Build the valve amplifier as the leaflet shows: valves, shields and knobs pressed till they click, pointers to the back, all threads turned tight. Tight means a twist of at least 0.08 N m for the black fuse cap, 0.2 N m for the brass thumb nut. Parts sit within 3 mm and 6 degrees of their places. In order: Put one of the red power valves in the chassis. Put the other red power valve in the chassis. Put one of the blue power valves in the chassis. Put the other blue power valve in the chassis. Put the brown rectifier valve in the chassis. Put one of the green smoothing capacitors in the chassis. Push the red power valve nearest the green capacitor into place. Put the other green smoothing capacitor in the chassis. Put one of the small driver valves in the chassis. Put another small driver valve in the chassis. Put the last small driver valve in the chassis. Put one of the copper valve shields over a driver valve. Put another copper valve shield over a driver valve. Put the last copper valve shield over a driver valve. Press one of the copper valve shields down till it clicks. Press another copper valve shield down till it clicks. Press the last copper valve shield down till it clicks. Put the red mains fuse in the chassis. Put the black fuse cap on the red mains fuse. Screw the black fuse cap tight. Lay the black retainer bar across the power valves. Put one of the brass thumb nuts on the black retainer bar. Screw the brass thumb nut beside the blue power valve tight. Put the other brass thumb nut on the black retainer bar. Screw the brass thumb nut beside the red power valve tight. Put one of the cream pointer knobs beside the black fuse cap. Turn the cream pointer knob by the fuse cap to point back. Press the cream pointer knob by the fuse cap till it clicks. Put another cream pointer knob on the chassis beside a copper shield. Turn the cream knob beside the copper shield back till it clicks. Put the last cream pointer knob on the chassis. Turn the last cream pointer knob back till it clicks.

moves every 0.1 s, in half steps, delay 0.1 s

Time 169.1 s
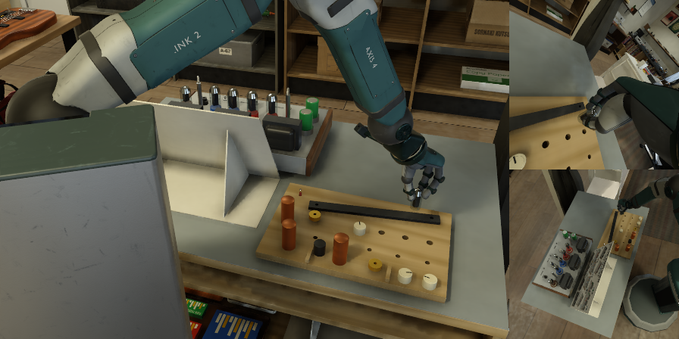C535 R581653451500600500590500543014t515532624i524561626m506561625e510528414

R444456587499482502500
R442458588499482502500
R441460589500480500500
R440462591500480500500
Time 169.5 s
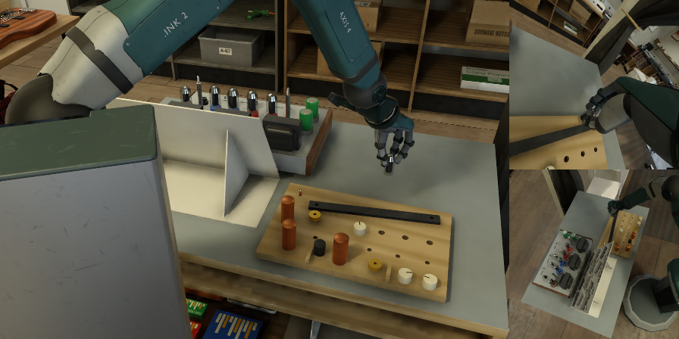C535 R571644467500600500584500554014t515532624i524561626m506561625e502521420

R440464591500482500500
R440466591502482501500
R440466591500482500500
R438468590500482500500
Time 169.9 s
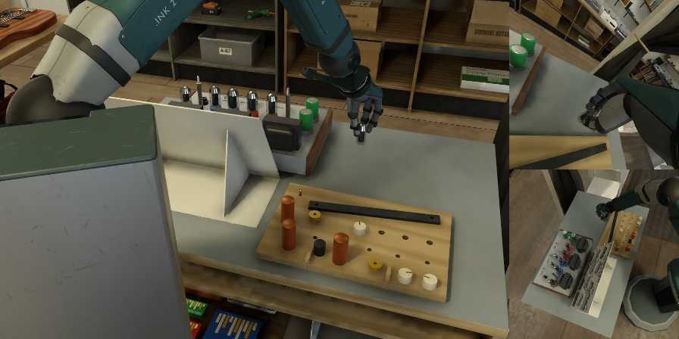C535 R557635488500600500575500566014t515532624i524561626m506561625e494517427

R438470590500482500500
R437472592500482500500
R437474592500482500500
R437476592500482500500
